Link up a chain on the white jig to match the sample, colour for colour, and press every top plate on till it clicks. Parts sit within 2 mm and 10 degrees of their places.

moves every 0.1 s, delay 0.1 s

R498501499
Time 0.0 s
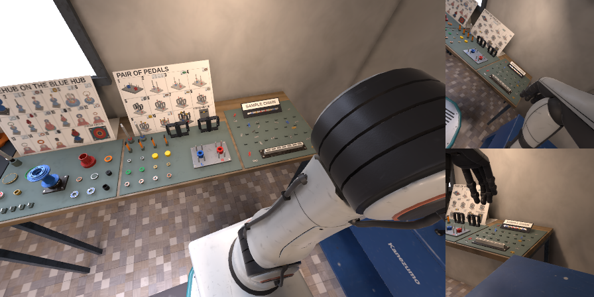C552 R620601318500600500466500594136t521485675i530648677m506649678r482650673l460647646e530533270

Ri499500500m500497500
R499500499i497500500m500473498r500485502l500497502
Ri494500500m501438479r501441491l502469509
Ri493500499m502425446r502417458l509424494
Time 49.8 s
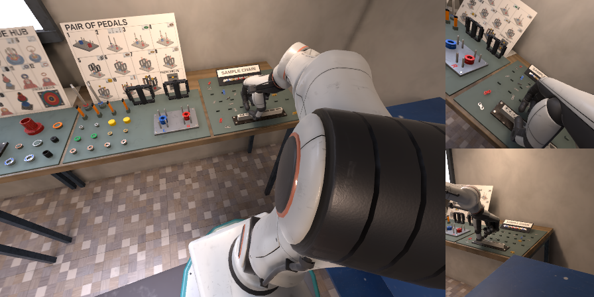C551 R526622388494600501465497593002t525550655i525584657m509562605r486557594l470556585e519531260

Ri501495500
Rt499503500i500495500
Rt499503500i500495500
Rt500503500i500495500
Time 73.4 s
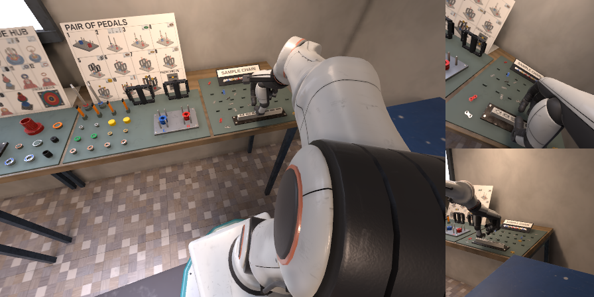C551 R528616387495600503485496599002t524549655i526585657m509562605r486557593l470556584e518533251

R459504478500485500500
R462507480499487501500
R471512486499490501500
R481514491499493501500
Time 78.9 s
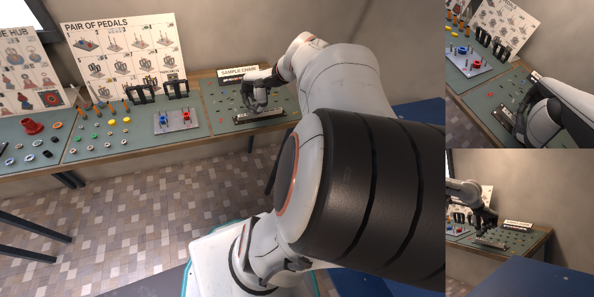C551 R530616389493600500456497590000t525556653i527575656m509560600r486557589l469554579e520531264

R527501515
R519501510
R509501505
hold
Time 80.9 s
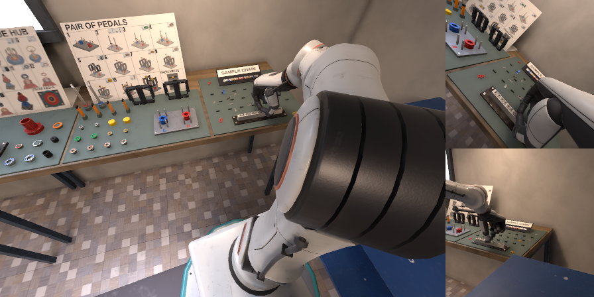C551 R539622391503600505456497589000t525556653i527575656m509560600r486557589l470554578e520531264

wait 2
R498502499501498499500l501500499
R498502498501496498500
R498501497501494498500
R498501498501493498500
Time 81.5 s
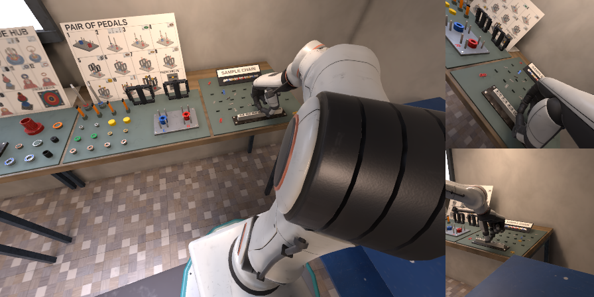C551 R539622390505600507451497587000t525556653i527575656m509560600r486557589l470554578e520531264

hold
R498501499500500500500
R498501500500505500500
R497501500500507500500
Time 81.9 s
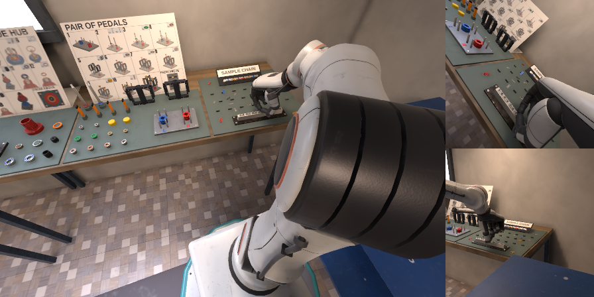C551 R539622390506600507450497587000t525556653i527575656m509560600r486557589l470554578e520531263

R496501500500503500500
R497501501499498501500
R498501501498495503500
R499501500498495504500
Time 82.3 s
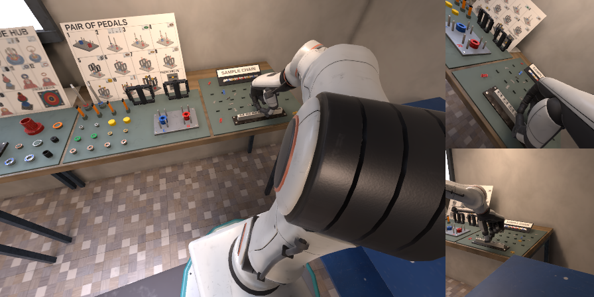C551 R538622391503600506450497586000t525556653i527575656m509560600r486557589l470554578e520531265

R499502498498500503500
R499502497499506502500
R500501497499508502500
R500501498499508502500
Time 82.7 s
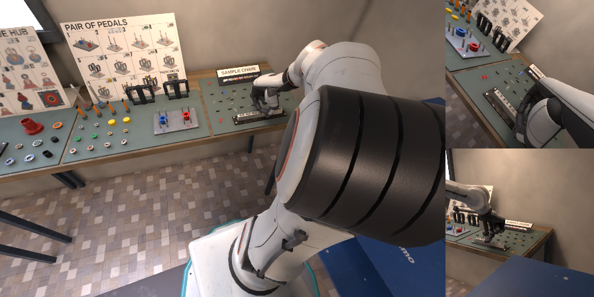C551 R538622390499600504454496589000t525556653i527576656m509560600r486557589l470554578e520531265

R500502500498502503500
R499502501497495504500
R499502501498495504500
R499501500
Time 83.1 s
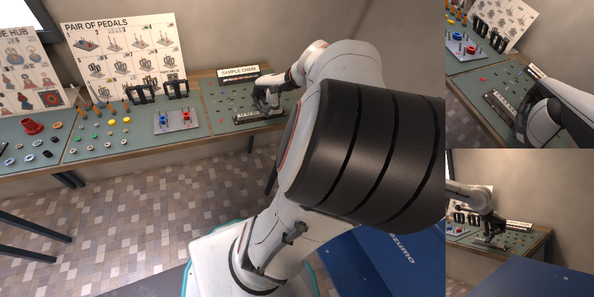C551 R538622390494600501453497588000t525556653i527575656m509560600r486557589l470554578e522531269

R499501500500499500500
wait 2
Rt500501500i500499500
Rt500499500i500501500
Rt500498500i500502500
Rt500497500i500503500
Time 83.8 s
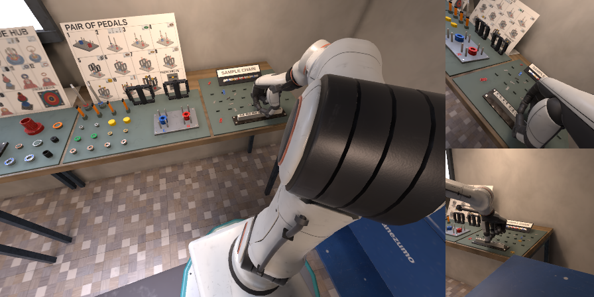C551 R538622390494600500452497588000t525556653i527575656m509560600r486557589l470554578e522531269

Rt500497500i499503500
Rt500496500i499505500
Rt500499500i499505500
Rt500499500i500505500m500500502r500500501l500500502
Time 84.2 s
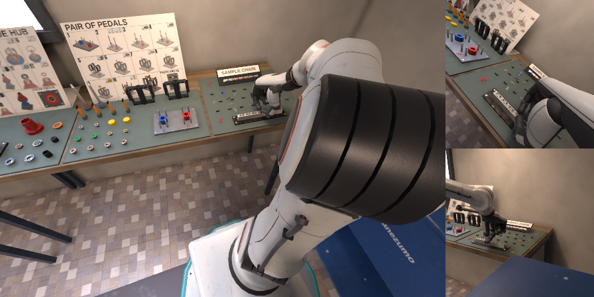C551 R538622390494600500452497588000t525551653i526580656m509560600r486557589l470554578e522531269

Rt500499501i500503501m500501503r500500503l500501504
Rl500501504
Rm499501503r500500503l501501504
R499499499
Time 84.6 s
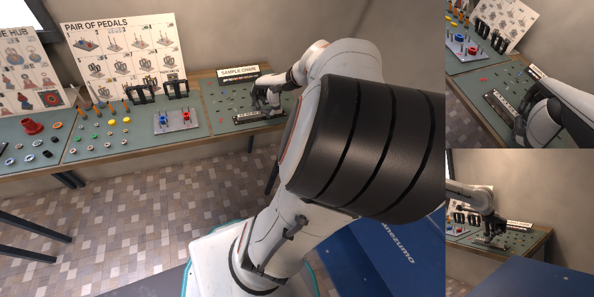C551 R538622390494600500452497588001t525550654i526584657m509561603r486557592l469555582e522531269

R500494500
R501488501l500501501
R505487503
R507489504m500500501
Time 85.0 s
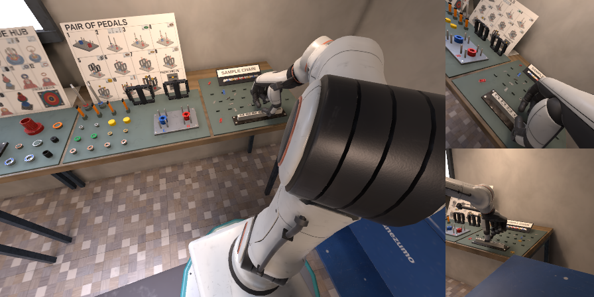C551 R538619391494600501452496588001t525550654i526584657m509561605r486557594l470555584e522531269

R505494503
hold
hold
R495504498500506500500
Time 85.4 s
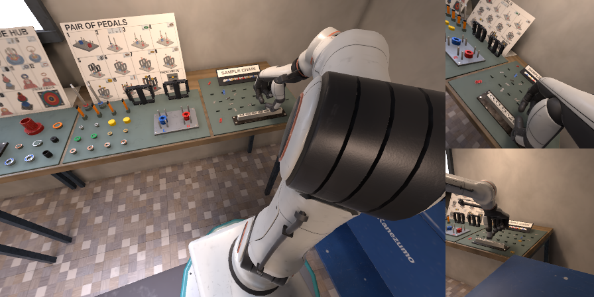C551 R540616392494600500452497588001t525550654i526584657m509561605r486557594l470556584e522531270

R493508497500510500500
R493510497501510499500
R496511498501508499500t500499500
R498510498500504500500
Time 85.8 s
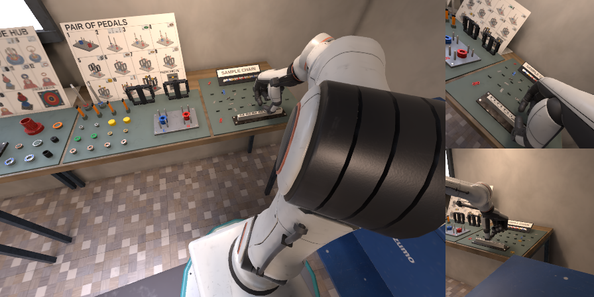C551 R539620391494600501464497593001t525550654i526584657m509561605r486557594l470556584e520531265

R499507499
hold
hold
hold
